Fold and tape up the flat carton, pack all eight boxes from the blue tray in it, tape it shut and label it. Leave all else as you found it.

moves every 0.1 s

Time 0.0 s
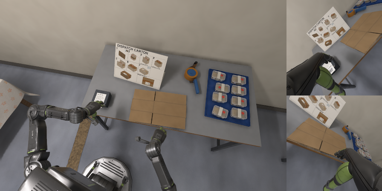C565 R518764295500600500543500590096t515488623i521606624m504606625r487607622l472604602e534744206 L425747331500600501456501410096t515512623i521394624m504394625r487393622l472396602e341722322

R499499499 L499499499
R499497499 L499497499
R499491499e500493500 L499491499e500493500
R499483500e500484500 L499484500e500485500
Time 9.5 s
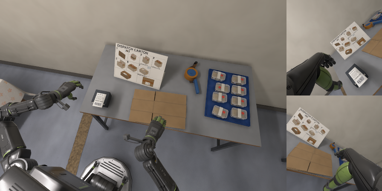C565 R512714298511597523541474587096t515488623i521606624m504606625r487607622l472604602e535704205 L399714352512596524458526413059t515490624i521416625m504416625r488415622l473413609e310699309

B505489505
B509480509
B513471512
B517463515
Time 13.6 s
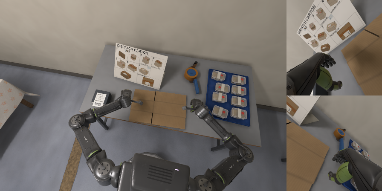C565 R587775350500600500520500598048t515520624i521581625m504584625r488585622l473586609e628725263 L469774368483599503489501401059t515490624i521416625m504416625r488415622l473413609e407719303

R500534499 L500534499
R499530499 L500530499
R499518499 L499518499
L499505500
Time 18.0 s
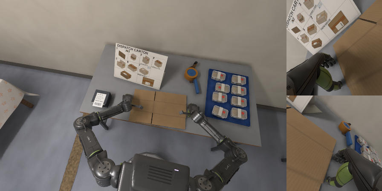C565 R586793349500600500521500598060t515509624i521584625m504584625r488585622l473586609e625733262 L470792369487599503489501401060t515491624i521416625m504416625r488415622l473413609e409727303

R491498501 L511503497498500489500
R492498501 L511503497498500491500
R489499502 L508503497498500495500i501500501
R485498502500499500500
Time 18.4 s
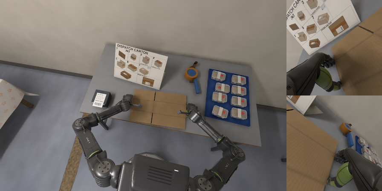C565 R583793350501600500522500598060t513509624i519584625m504585625r488585622l473586609e624734264 L473792368499600501490501400060t513491624i519416625m504416625r488415622l473413609e408728301

R484495502 Lt503500500
R484491501t505500501
R484486501t506500501i504500500 Lt505500500
R485483501t508500501i505500500 Lt506500501i505500500
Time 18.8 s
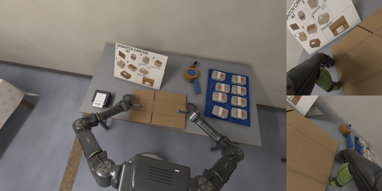C565 R581790350502600500522500597060t510510624i517585625m504585625r488585622l473586609e623734266 L473792369499600501491501400060t511490624i517415626m504416625r488415622l473413609e408728301

R485482501t509500501i506499500 Lt507500501i506500500
R486481501t510499501 Lt508501501
R485476501t511499501i506498501 L507503496t509501500i507501500
R483471501t512499500i507498500 L506503497t509501500i505501500
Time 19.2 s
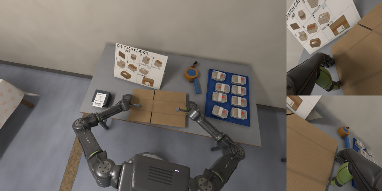C565 R581782351502600499523500597060t510510625i518585625m504585625r488585622l473586609e623731267 L472792369498600501491501400060t512490624i519415625m504416625r488415622l473413609e408728301

R480468501t513499500i506498500e497488511 L505503497499502497500t510501500i506501500
R478468501t506503500i503498500m500498500e496487513 L505502496i506501501
R477470502t503511499i501495500m500497499 L504502496499502497500t509501501i506502501
R478474501t502511499i500494500 L504502497498502496500m499499501
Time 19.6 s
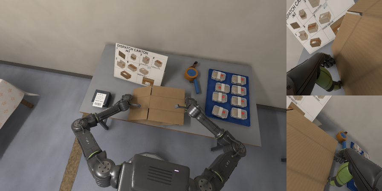C565 R575769352501600500522500598058t513511624i520584625m504583625r488585622l473586609e622726271 L471792369501600501491501400060t516490624i522415626m504416625r488415622l473413609e406727300

R484484500t502507500i501496500m500499500
Rt502501500i501497500
Rt502499501i502498501m500501501 Lt502500500i501501500
Rt503498500i502499500 Lt499493499i499504499m500501500
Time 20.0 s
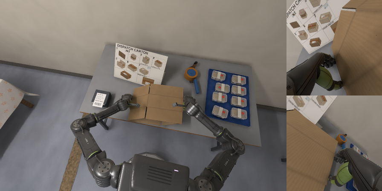C565 R572764352501600500521499598053t512515624i519584625m504582625r488585622l473586609e621725273 L471792369502600500490501400060t517491625i523416626m504416625r488415622l473413609e406727300

R496500499t503497500m500501500 L508501496499501497500t499485498i498507499m500504499
R495492499i502500500m500501500 L519493494498501490500t500482498i499509499
R494482499 L530484493497501483500t501490499i500506500m501502500
R492479498499499498500t503498501 L535478493497502479500t501500500i502502500
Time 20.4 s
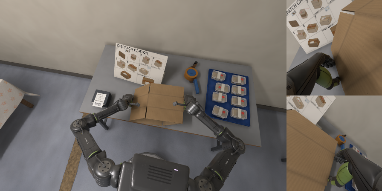C565 R572760353501600501522499598056t511513624i519583625m504583625r488585622l473586609e621723274 L476790368514599498491499400041t514477623i518420625m504420624r488415622l473413609e405728299

R489482498498499495500 L535479493497502477500t501506501i503500501m500498501
R485487500498499491500 L531484494497502476500t502508501i503499500e497501497
R484490501497499487500 L525490496497502478500t502508501i503499500m500498500
R481489502497499483500 L515495497497501480500t501506500i502499500m500498500
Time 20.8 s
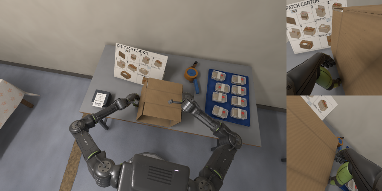C565 R567753353514599498521499598058t514511625i520584625m504584625r488585622l473586609e615719282 L489783366545589493489497401050t515483624i519419625m504418625r488415622l473413609e404728298

R478491502496499480500 L510498497498501480500i502498500
R475494502496500478500 L505501497498500481500t500503500
R474498502497500478500e456488528 L502502498498500483500t500504500i501498500m500499500
R470503503497499480500e455490524 L498503499498500485500
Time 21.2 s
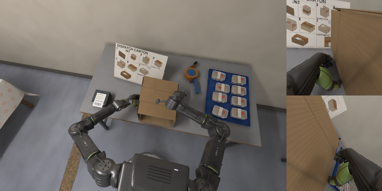C565 R558750354543590493521498598058t514511625i520584625m504584625r488585622l473586609e599714294 L493784365567573489488496401056t515488624i520416625m504416625r488415622l473413609e402731295

R473505503498500486500 L496502500499500490500i501499500
hold
R498501499 L501498498500500499500
Rt500498500i501501500m500501500
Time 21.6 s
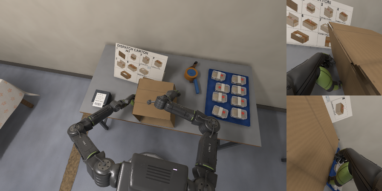C565 R552752355554584491521497598058t515511625i520584625m504584625r488585622l473586609e589713299 L491784365574566488487496401059t515490624i521415625m504416625r488415622l473413609e401731294

hold
R500499498500499500500 L501499499
hold
Li501500501
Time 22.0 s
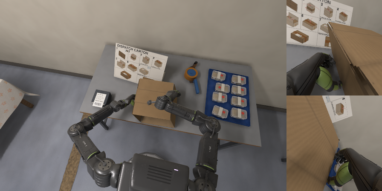C565 R552752355554584491520497598060t515509625i521585625m504584625r488585622l473586609e589713299 L491784365574566488487496401059t515490624i521416625m504416625r488415622l473413609e401731294

hold
R499500499500500499500
R497501500 L501499499500500499500t500497500i500501500m500502500r500502500l500502500
R491503501500500498500 L491495500499500495500t500494500i500503499m500505500r500505500l500504500
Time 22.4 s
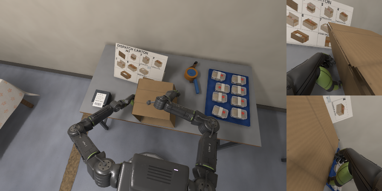C565 R551752355555583491520497598060t515509625i521585625m504584625r488585622l473586609e588713299 L491784365575565488487496401057t515489624i521416626m504417625r488416622l473414610e401732293

R485506502500500498500 L479489502499500492500r500505500l500504500
R483507501 L467482505499500491500t500495500i500505500m500505500r500505500l500504500
R487507500 L463478504499500490500i500505500m500504500r500504500l500504500
R490507500i500499501 L462475505499500490500t500494500i500504500m500501500
